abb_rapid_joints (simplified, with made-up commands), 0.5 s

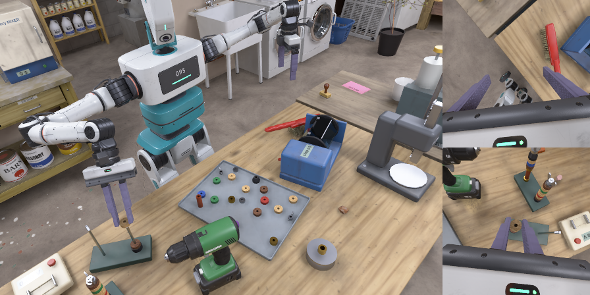R joints 116 84 -101 108 -108 86 55, 480 -517 170, 42 -27 -87, -55 -84 0, 27. L joints 122 72 -93 102 106 -114 89, 387 399 230, 0 0 -100, 83 -56 0, 128. Torso joints 379. Base. Camera 1075 -649 832, -58 51 -64, 71 70 -9
T_ROB_R: MoveAbsJ [116.3,84.3,-101.5,107.7,-107.7,85.9,55.0], v10, fine, tool0;
T_ROB_R: g_MoveTo 26.8;
T_ROB_L: MoveAbsJ [121.6,72.1,-93.4,101.9,105.8,-113.8,88.9], v10, fine, tool0;
T_ROB_L: g_MoveTo 128.0;
Set_torso [379.5];
Set_base [0.0,0.0,0.0];

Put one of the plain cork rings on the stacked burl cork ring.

T_ROB_R: MoveAbsJ [113.9,85.2,-102.5,108.7,-109.3,83.0,56.2], v50, fine, tool0;
T_ROB_R: g_MoveTo 23.7;
Set_base [-0.1,0.0,0.0];
